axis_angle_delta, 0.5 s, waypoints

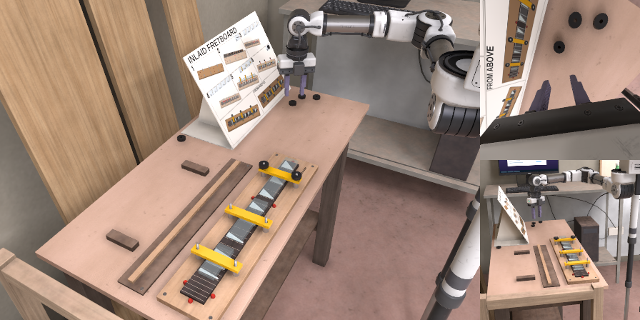R 730 -193 85, 0 1 -100, -75 -66 0, 39. Base. Camera 175 887 753, 46 -64 -62, -82 -57 -2

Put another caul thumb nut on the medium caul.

position: 3.0 -4.8 -4.7; rotation: -0.10 -0.03 0.99 5.9
base: 0.0 0.0 0.0
